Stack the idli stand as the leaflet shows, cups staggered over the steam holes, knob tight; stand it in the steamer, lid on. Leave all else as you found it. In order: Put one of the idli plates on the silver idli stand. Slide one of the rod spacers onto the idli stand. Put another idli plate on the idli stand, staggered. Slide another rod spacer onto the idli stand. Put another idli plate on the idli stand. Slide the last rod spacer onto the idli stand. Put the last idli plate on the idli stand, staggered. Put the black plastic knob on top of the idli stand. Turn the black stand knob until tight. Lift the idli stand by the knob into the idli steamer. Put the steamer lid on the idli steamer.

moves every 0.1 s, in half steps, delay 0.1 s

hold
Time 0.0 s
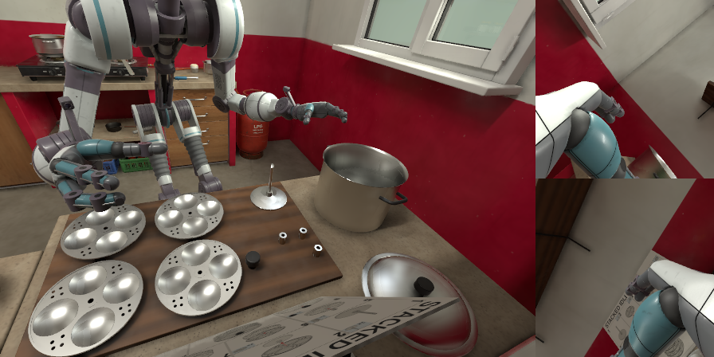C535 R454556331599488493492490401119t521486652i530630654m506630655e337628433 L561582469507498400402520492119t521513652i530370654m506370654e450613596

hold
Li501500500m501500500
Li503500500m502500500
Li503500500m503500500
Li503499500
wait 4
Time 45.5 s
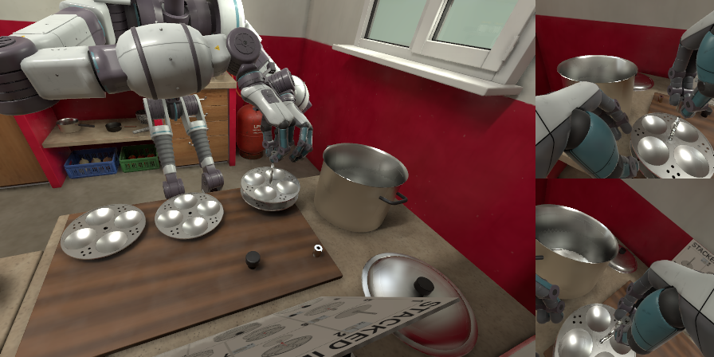C535 R512578389503600496564495424006t522544653i534571654m509570655e385536370 L522592416473580447416507554038t522471654i533413655m509413655e547599560

hold
hold
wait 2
R501504498
R502510497
R500514496
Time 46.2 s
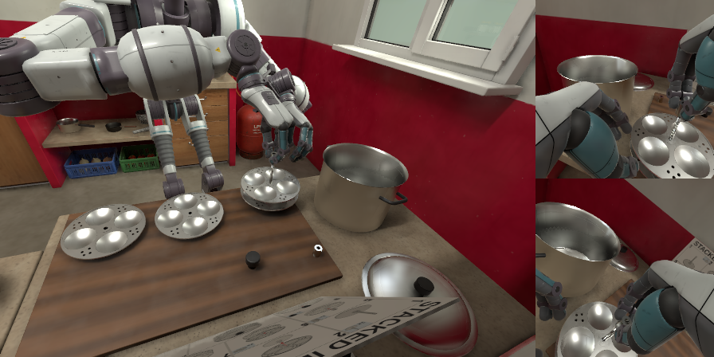C535 R512579389503600496564496424006t522544653i534571654m509570655e385537370 L523592416473580447416507554038t522471654i533413655m509413655e547599560

R501514498
R500514500
R500514500
R500510500
hold
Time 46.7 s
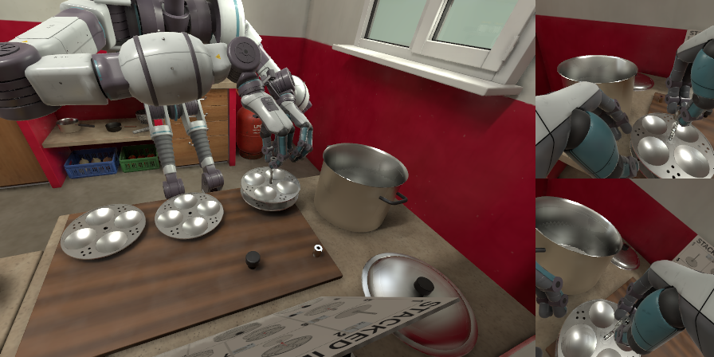C535 R512582389502600496564496424006t522544653i534571654m509570655e385539370 L523592416473580447416507554038t522471654i533413655m509413655e547599560

hold
R500500500
hold
R500512500
R500530500e496512502
R500550500e495520504
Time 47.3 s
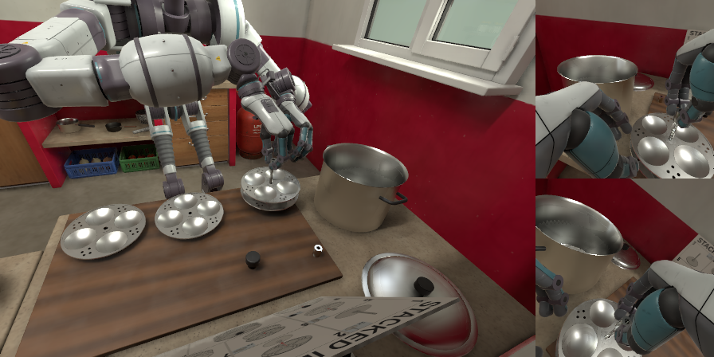C535 R512584389502600496564496424006t521544653i534571654m509570655e385539370 L523592416473580447416507554038t522471654i533413655m509413655e547599560

R500558500e497524505
R500554500
R500540500
R501522498t501505499i500498500m500498499
R500510500t500501500i500501500m500500501
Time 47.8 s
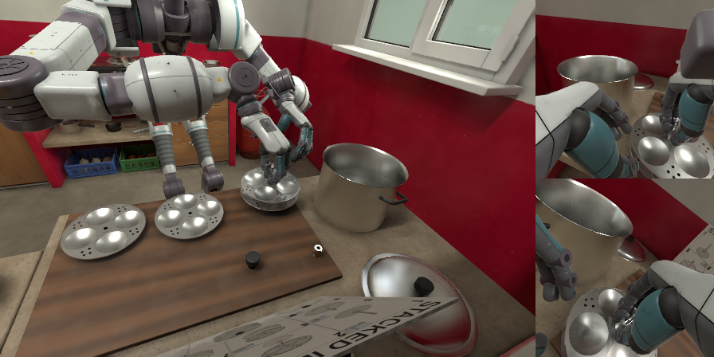C535 R512596389502600496564496424007t521543653i534571654m509570655e384545372 L523592416473580447416507554038t522471654i533413655m509413655e547599560

Rt500499500m500501500
R500500500
Rt500499500i500501500m500501499
Rt500499500m500502500
Rt500495500i500506500m500506500
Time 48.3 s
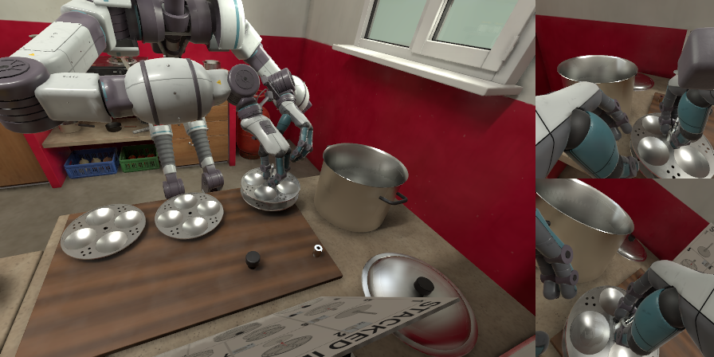C535 R512597389503600496564496424010t521541654i534573655m509572655e384546372 L523592416473580447416507554038t522471654i533413655m509413655e547599560

Rt500494500i500506500m500509500
Rt500496500m500506500
Rt500499500m500502500
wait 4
R500482500t500498500i500503500m500503500 L487494495t500497500i500504500m500504500
R498464496t500495500i500505500m500505500 L471488485498500499500t500492498i500503499m500503499
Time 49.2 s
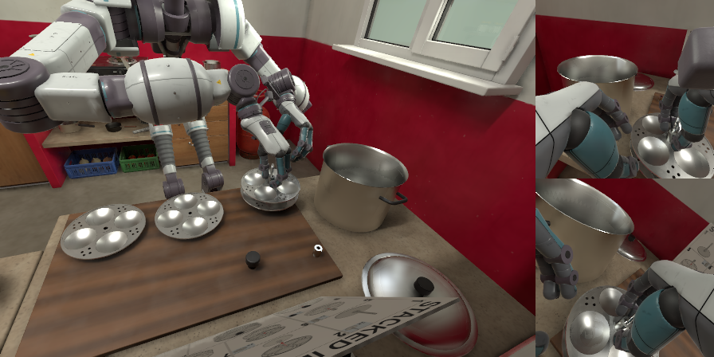C535 R512597389503600496564496424022t521537654i534579655m509579655e384546372 L523592416473580447416507554038t522471654i533413655m509413655e547599560

R481458482 L458484477t500497500i500501500m500501500e488520453
R456470465501498498500m500503500 L451482473497500501500t500497500i500501500m500501500e486522445
R434486447509492493500e397488493 L443480471497500501500t500491498i500505499m500505499e480526435
R420504439514484488500t500501500m500499500e366500499 L435482469497500501500t500501500i500501500m500501500e473532428
R416516434519480483500m500499500e349506508 L433486465497500498500e468532425
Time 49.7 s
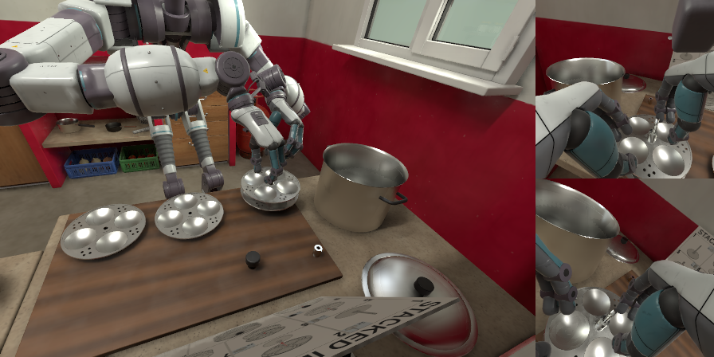C535 R505589383504600498566496425032t521532654i534584655m509584655e373542370 L513588411472579446416508554027t522464653i533417654m509417654e544604549

R417520437523478481500e352508519 L431494464i500498501e464532428
R420522439525476482500e362506525 L431502464496500500500e458532433
R422524440523476481500i500499500e376502529 L432510466e455532443
R423524438524476479500 L433518467497498501500e452530451
R421522437524476479500 L434524466497498498500e453528458
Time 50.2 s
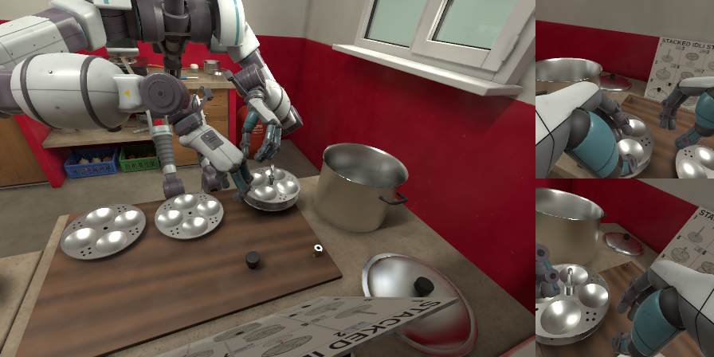C535 R485594369516597517579498439030t521533654i534584655m509583655e339543374 L496587402473578443416510553030t522467653i533417655m509417654e535613532

R420524434524476479500 L436534467e452528467
R422526435524476479500 L439540469497500501500e453530477
R422524435524476479500 L443542471497500501500e455526485
R424524436524478479500 L448542474497500501500e458524489
R427524438523478481500 L453538477e463520492
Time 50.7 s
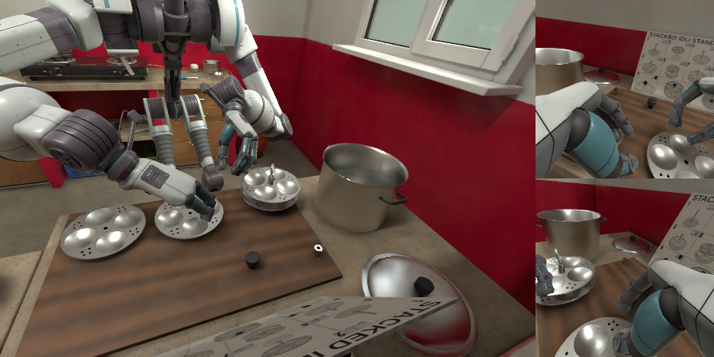C535 R466600354525588540590494456030t521533654i534583655m509583655e321545382 L480595394474577441416511552030t522467653i533417655m509417654e523619524

R433526444522478483500 L461536479497500501500e468518495
R447518457517482487500 L468530483
R462514470512488491500 L475524487498500499500
R481506484508492495500 L483512493
hold
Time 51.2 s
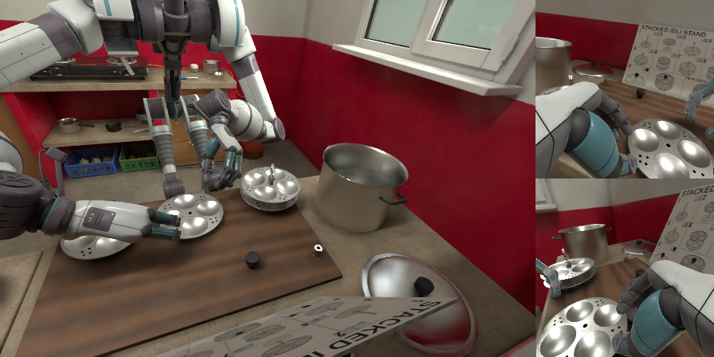C535 R451604343529577557594487469030t521533654i534583655m509583655e320554385 L470603389474576440416512552030t522467653i533417655m509417654e515623522

R500502500
hold
hold
hold
R502516501 L499514497
R503532502 L499530495
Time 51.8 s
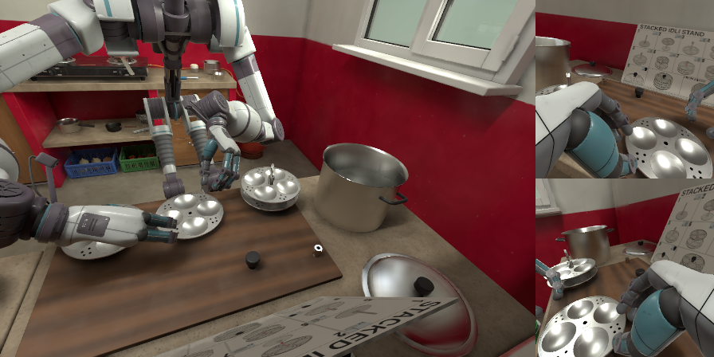C535 R450604342528576559595487471030t521533654i534583655m509583655e321555385 L470604389474576440416513552030t522467653i533417655m509417654e514624522

R504540505502500501500 L496538491e497504512
R504530505 L494532490
R504518509 L494520487
R505508515 L492508486
R506506517 L493504484
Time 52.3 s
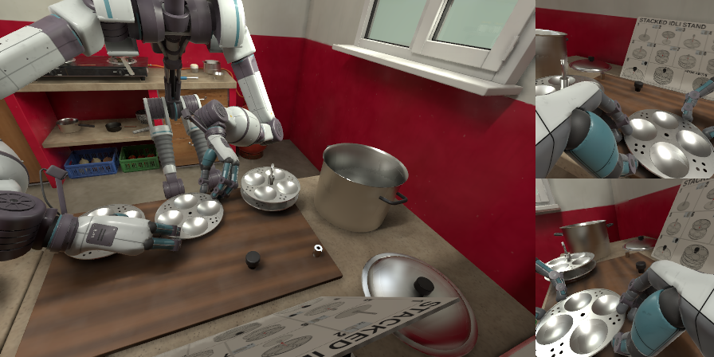C535 R451611343528576559595488470029t521533654i534583655m509583654e322558385 L469610387474576440416513552030t522467653i533417655m509417654e513625524

R507506516t501499500 L493504484
R508508514 L493504484m500500501
Rt504499500 Lt501500500
Rt505499500
L493506489497502501500t502499500m501498502
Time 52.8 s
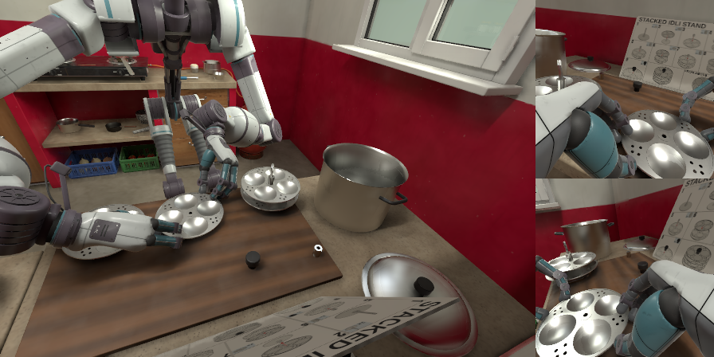C535 R451611345528576558595488470029t518533653i534583655m509582654e322558385 L468610386474576440415512552031t520468653i533417655m508418654e512625522

Rt506499501m501502500 Lm502498502
Rt507500501m501502501 Lt503499501
Rt504499501i500499500m500501501 Lm502497502
R508494514503500499500 L493492489t503498501
R510472515503500502500t503499501 L494470490501502503500m502497502e502494473
R521444519503500502500 L506440494t504498500e511488465
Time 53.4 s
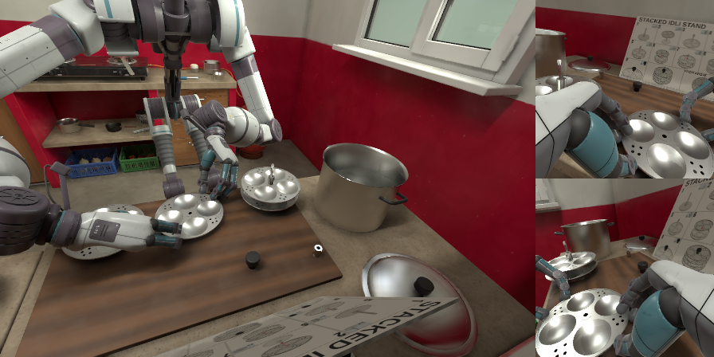C535 R451610345528576558595488470030t518531653i534582655m508581654e322558385 L468610386474576440415512552031t520468654i533417655m509418654e512625522

R539424528503500502500 L525420505500502504500m502496502e526480469
R558416539 L544414517t506497499e539476481
R573418546 L558416523e549472492
R581426548 L568422526t506497499m501496502e555470502
R586432551 L574428528m501496502e558468509
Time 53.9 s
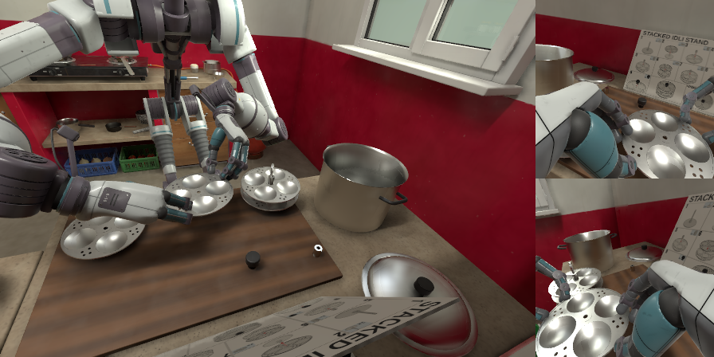C535 R460593348527576559595490469032t516529653i534582655m508580653e324551382 L477592389472576441415510552031t520468653i533417655m509418654e519620517

R588438555 L577436531t506497500m501495502e559466521
R594448558 L582446534t506497500e561466538
R602464560 L587462538e560466556
R605480562503500499500 L593478539t506497500e560466575
R605490562 L593490539
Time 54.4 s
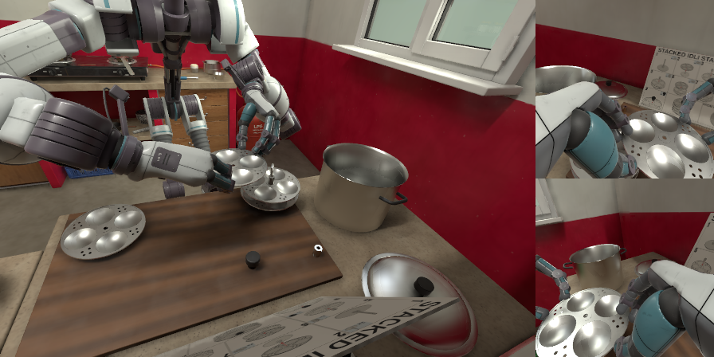C535 R480579358527576559595491469032t516529653i534582655m508580653e336547376 L498578399472576441415510552031t521468653i533417655m509417654e534611525

R601498562e575504484 L591496538t506497500
R587506554e565504488 L574506532497502501500
R563518542 L551516521
R537522531 L525520508
Lt506497500m501497502
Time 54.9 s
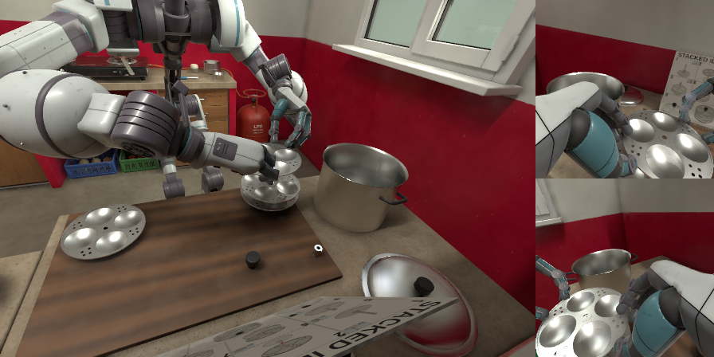C535 R502579368527576559595491469032t516529653i534582655m508580653e352547373 L519578409472576441416510553031t521467653i533417655m509416655e545604546

R509504517 L497504494
hold
hold
R511502516501496503500 L493506496498498503500m501498501
R513504517500492504500 L492512498499496506500
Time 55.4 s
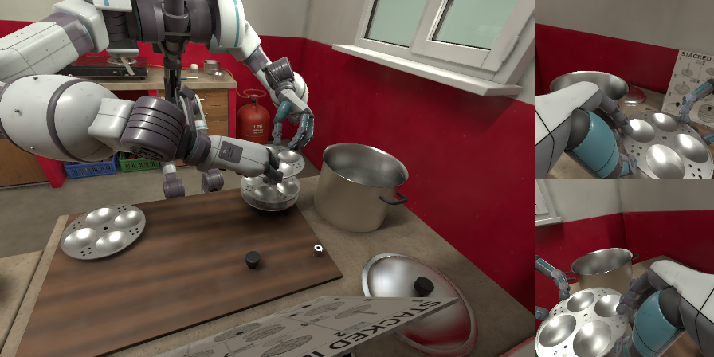C535 R503581369527576559594491468032t516529653i534582655m508580653e353548373 L520580410472576441416510553030t521467653i533417655m509416655e545604549

R513508517500492504500 L492514498497496505500t507498500
R511514516 L493514496
R507516516 L494516494
R505514515 L493514491m501498501
R505510515 L493510491
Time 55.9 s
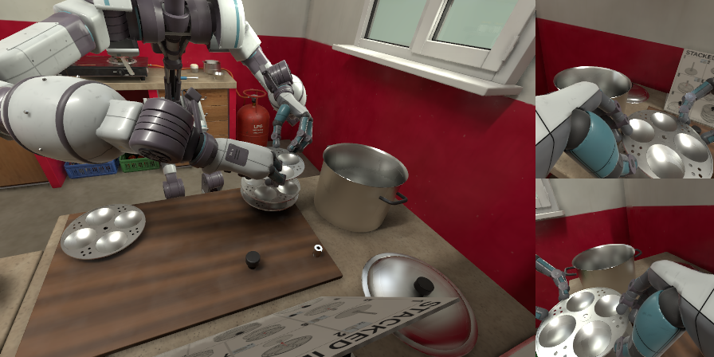C535 R504583369523577559596493472032t516529653i534582655m508580653e356548372 L520583411472575440414508550031t522467653i533417655m509416655e543606551

hold
L495502492
hold
hold
R505512515 L495514492498502503500
R504524516502500501500 L495526492m501498501
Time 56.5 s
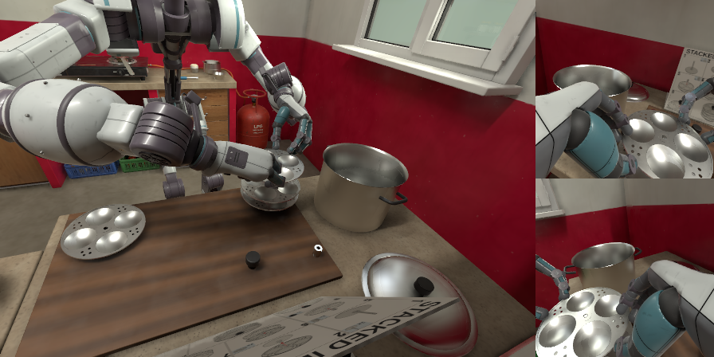C535 R504584369523577559596493472032t516529653i534582655m508580653e356549373 L520584411472575440414508550031t522467653i533417655m509416655e542606552

R504536516 L495538492t506498499
R505536515 L495536492
R505534515e505512503 L493534491t506497499
R507524516 L493524491
R507514516 L495514492t505497500
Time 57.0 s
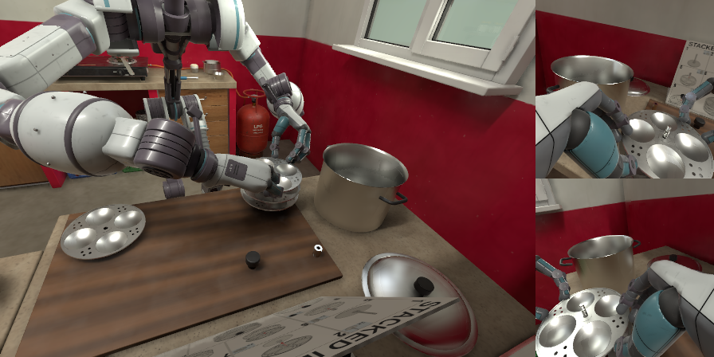C535 R504592369523578559596494471032t516529653i534582655m508580653e356552373 L520592410471574440414508551031t522468653i533417655m509417654e539608556

Lt503499500i500501500m500499501
Lt501500500m500500501
R505502515 Lt500499500m500501500
Lt501499500
R501500505t505502500i500501500 L497498501t501499500m501499500
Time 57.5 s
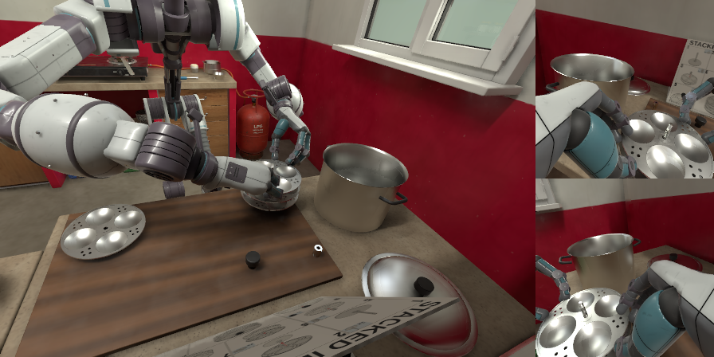C535 R504593369523578559596494471032t516529653i534582655m508581653e356552373 L520593410471574440414508551031t520469653i533418655m508418654e538608557

R495498492i500502500m501504501 L502496515t502500500i500498500m501497501e508488521
R496498479499502502500t504501500i500504500m501505501 L508490526t502501501i500496500m500496501
R500500468495506504500t502500500i500504500 L512480530m500496501
R517502468489510507500t501503500i500499500m500499500 L510470527m500497500
R535508468484516511500 L508464518t500501500
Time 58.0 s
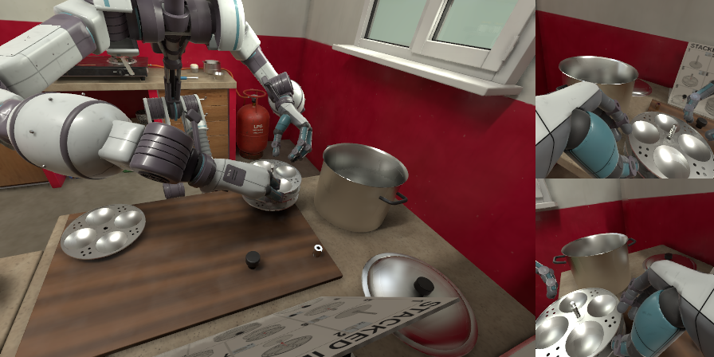C535 R504593365523579557595495469035t521530653i534586655m509586655e357551373 L522590415470574439414508551036t522470654i533414655m509414655e540606562

R551512469477522515500 L507470511
R558516469475526518500 L504484505
R559514470474526517500e558442485
R559514467474526517500
R559514467473526519500
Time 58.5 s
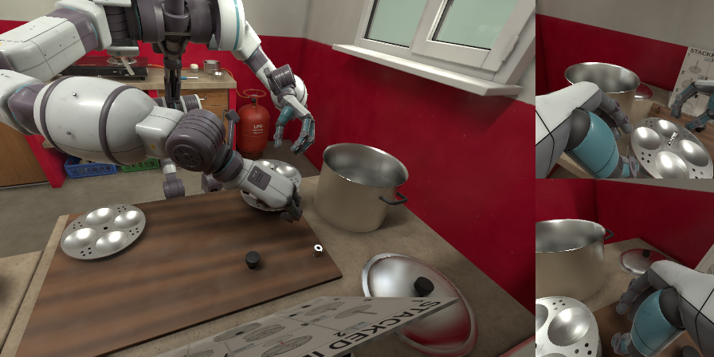C535 R516596356520590537588500452030t522533653i534583655m509583654e368541370 L523586417470574439414508551038t521471654i533414655m509413655e543603563

R559516467473526519500
R561514468471526518500
R561516468471526518500
R561516468472526516500e595476512
R558516469474526517500
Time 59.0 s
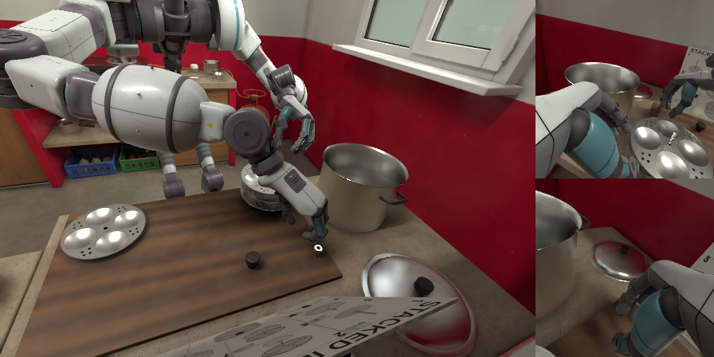C535 R530600347511598513575500434030t522533653i534583655m509583654e387533370 L523586417470574439414508551038t521471654i533414655m509413655e543603563

R549514473477522515500
R540510480481516512500
R523508485486510508500
R510504494
R501502498497502501500
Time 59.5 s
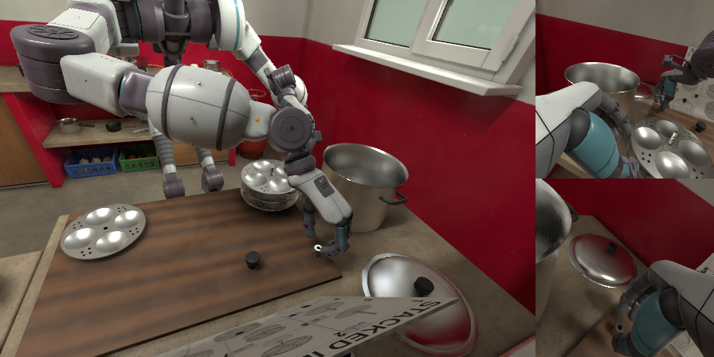C535 R540603341502600498565497424030t522533653i534583655m509583654e406530374 L523586417470574439414507551038t521471654i533414655m509413655e543603563

R500500500
hold
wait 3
R499498502
hold
hold
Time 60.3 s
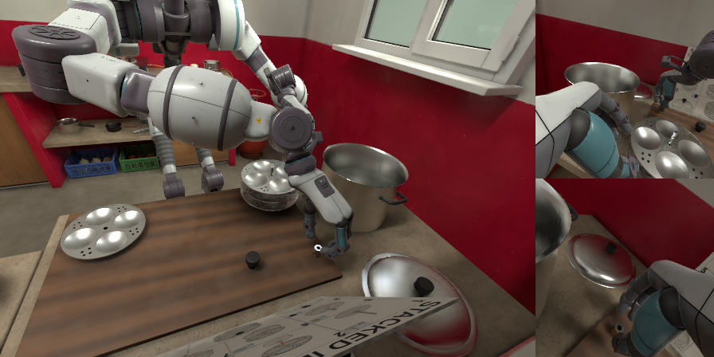C535 R540603341502600497565496424030t522533653i534583655m509583654e407530374 L523586417470574439414508551038t521471654i533414655m509413655e543603563

hold
R502518497t500502500i500498500m500498500
R504534493499500497500t500503500m500499500
R503544495t500506499i499497499m500497499e505520503
R502534497t499500500i499500500m500499500 L500500500
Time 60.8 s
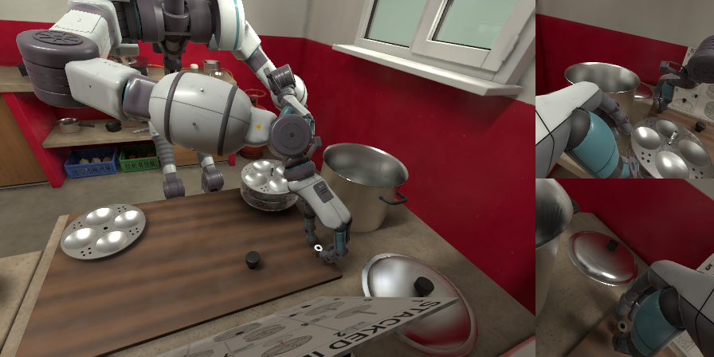C535 R540607340503600497565496424026t522535653i534581655m509582654e407532375 L523586417470574439414508551038t521471654i533414655m509413655e543603563

R500520500t500499500
hold
Ri501500500
Rt500503500i501497500m500497500
Rt500504500i500495500m500495500
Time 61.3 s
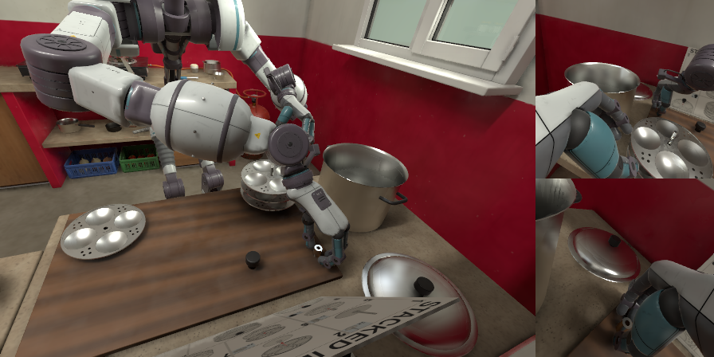C535 R540611340503600497565495424025t521536653i534581655m509581654e408534375 L523585417470574439414508551038t521471654i533414655m509413655e543603563

Ri500495500m500495500
Rt500504500i500495500m500495500
Rt500504500i500495500m500495500
Rt500504500i500495500m500495500
Rt500505500i500495500m500495500
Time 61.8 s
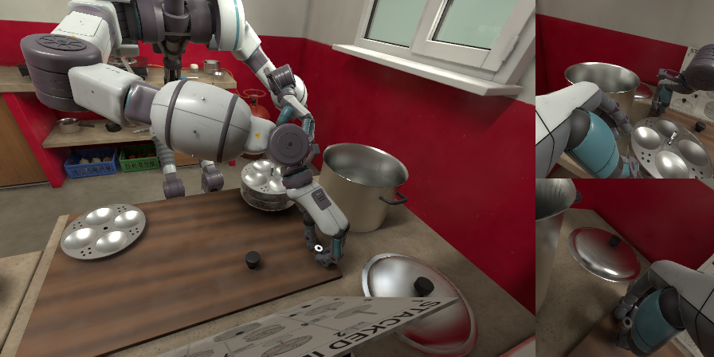C535 R540611340503600497565495424012t522541653i534573655m509573655e408534375 L523585417470574439414508551038t521471654i533414655m509413655e543603563

Rt500505500i500495500m500495500
Rt500502499i500499499m500499499
Rt500505498i499498499m500499499
Rt501509497i499497498m500497498
Rt501510497i499496499m500496498
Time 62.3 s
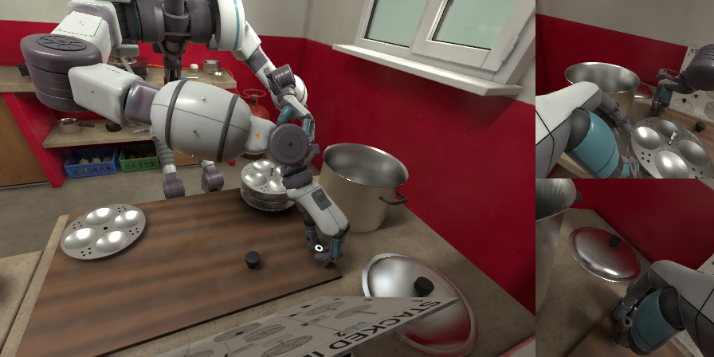C535 R540611340503600497565495424008t522542653i534571655m509571655e408534375 L523585417470574439414508551038t521471654i533414655m509413655e543603563

hold
Ri499495499
hold
hold
R499480502
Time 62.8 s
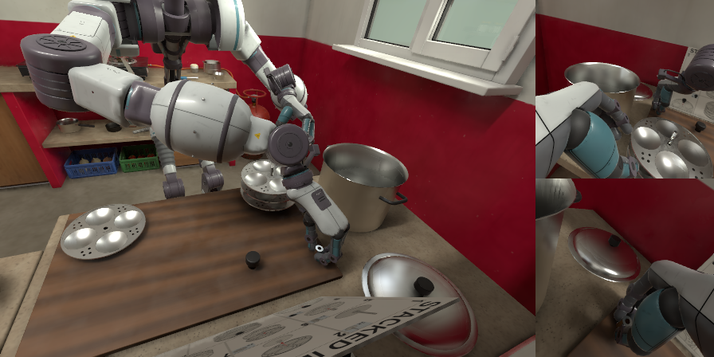C535 R540611340503600497565495424007t522543653i534570655m509570654e408534375 L523585417470574439414508551038t521471654i533414655m509413655e543603563

R495458509
R484436528
R471432548e463456485
R461432565
R459434573
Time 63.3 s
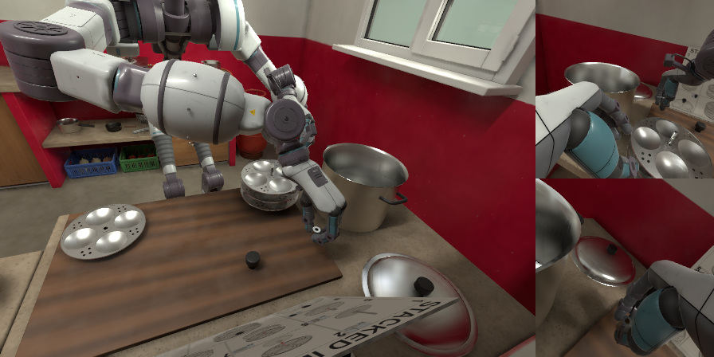C535 R536599346504600496565495424007t522543653i534570655m509570654e403529373 L523585417470574439414507551038t521471654i533414655m509413655e543603563

R456440578501500503500e460464488
R457440577e464460490
R456440578e467460492
R454442577e469464493
R454446582e471466494
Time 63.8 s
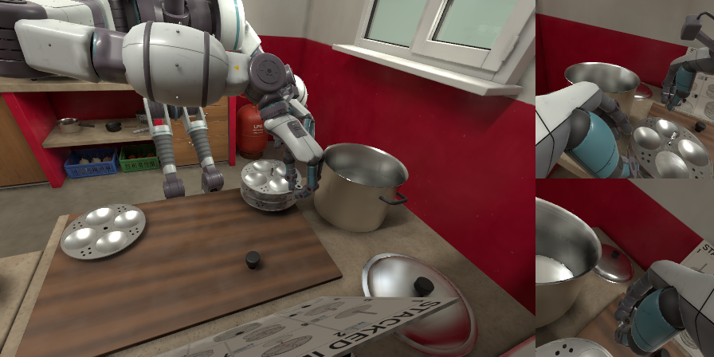C535 R526584366504600496565494424007t522543653i534570655m509570654e392519370 L523586417470574439414507551038t521471654i533414655m509413655e543603563

R453456584e473472495
R453472584e480482498
R456490578e487490499
R466510561
R479518539
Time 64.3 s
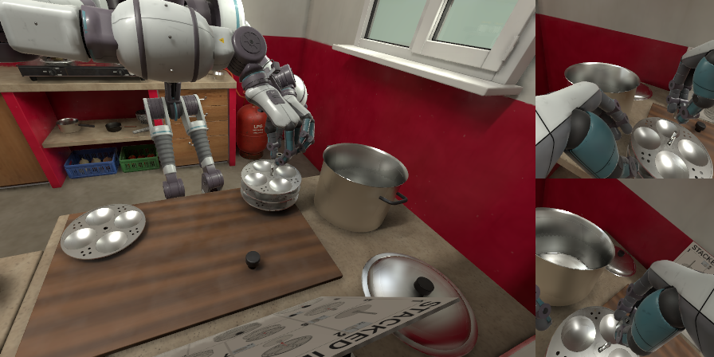C535 R514576386504600496565494424007t522543653i534570655m509570654e386514369 L523585417470574439414508551038t521471654i533414655m509413655e543603563

R490516517
R497506505
hold
hold
R499506502
R497512501
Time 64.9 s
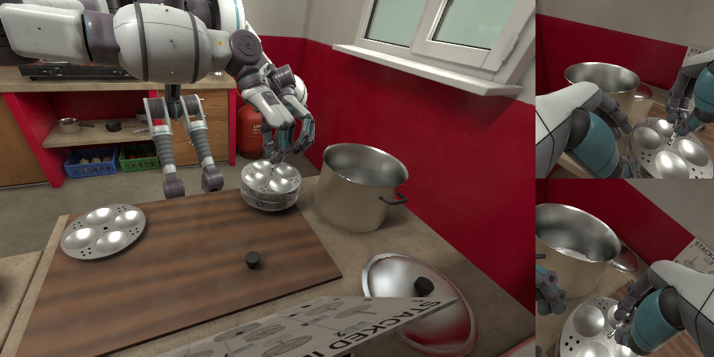C535 R513579389503600497565495424007t522543653i534570655m509570654e385515369 L523585417470574439414508551038t521471654i533414655m509413655e543603563

R498516499
R498514499
R500514500
R500512500
R500508500
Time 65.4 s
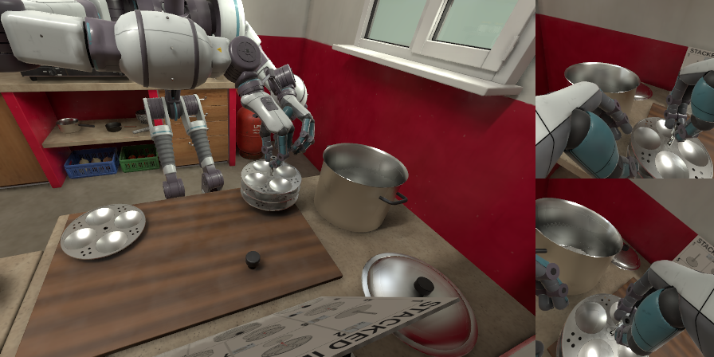C535 R512582389503600497565495424007t522543653i534570655m509570654e385517368 L523585417470574439414508551038t521471654i533414655m509413655e543603563

hold
hold
hold
R500518500e500504500
R500534500e506510501
R500540500e506516501
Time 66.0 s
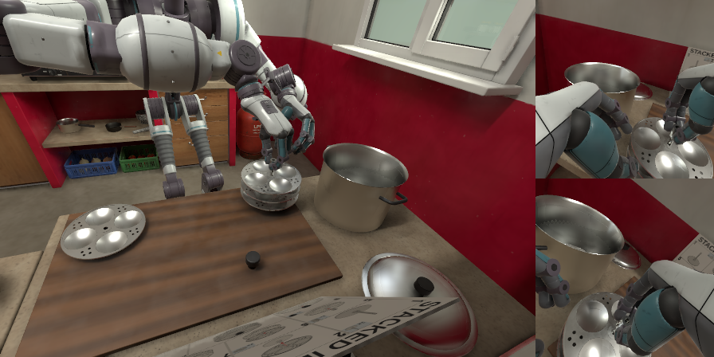C535 R512585389503600497565495424007t522543653i534570655m509570654e385518369 L523585417470574439414508551038t521471654i533414655m509413655e543603563

R502530501t501506499i499496499m500497499e500518500
R502516501t500502500i500499500m500499500
Rt500500499i500501500m500501500
Rt500500499
R500500500t500499500i500501500m500501500
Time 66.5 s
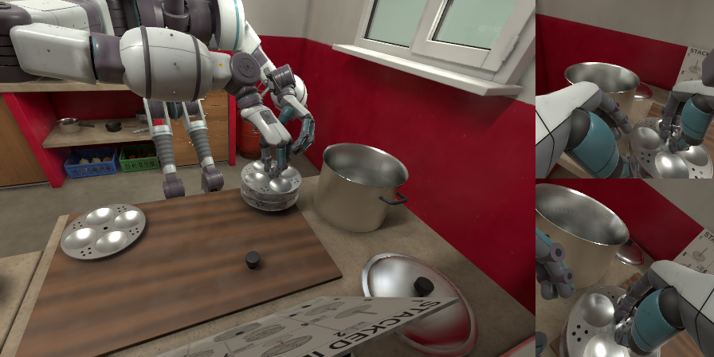C535 R512590389503600497565495424009t521542653i534571655m509571655e386521369 L523585417470574439414508551038t521471654i533414655m509413655e543603563

Rt500499500i500501500m500501500
Rt500497500i500504500m500503500
Rt500495500i500508500m500508500
Ri500507500
Rt500498501i500504500m500504500
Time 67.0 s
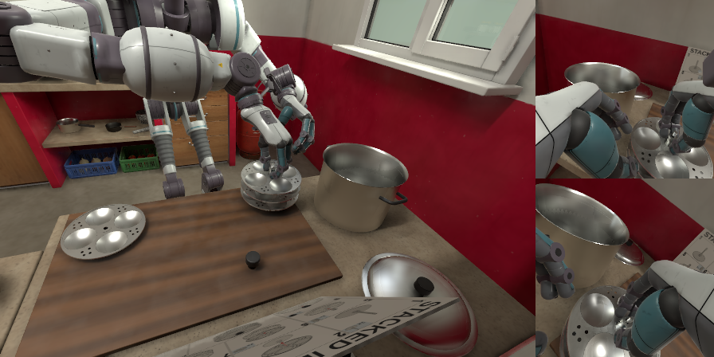C535 R512590389503600497565495424019t521538653i534577655m509577654e386521369 L523586417470574439414508551038t521471654i533414655m509413655e543603563

hold
Rm500499500
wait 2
R500480500t500498500i500502500m500502500 L484498488500504500500t500496500i500503500m500504500
R495460497t500495500i500505500m500506500 L468496476500510500500t500492498i500504499m500503499
R474456478 L450494463498514499500t500498500i500502500m500501500e503510451
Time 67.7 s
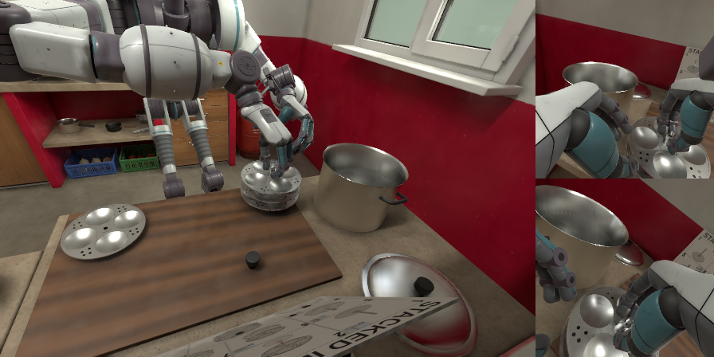C535 R512588389503600496565495424024t521536654i534580655m509580655e386521369 L521585416469574440415508552034t522469654i533415655m509415654e543603562

R446472458501500498500e430482493 L441492458498516499500t500498500i500501500m500501500e501510443
R415492447504502493500m500501500e387496494 L433492451501518498500t501491498i500505499m500505499
R398506449507504488500t501501500i500499500m500499500e363514500 L428490448501520498500t500501500i500501500m500501500
R389520453509504485500e346530509 L427492447501520498500t500503500i500499500
R389522455510504483500e344528520 L425492446498520499500m500498501
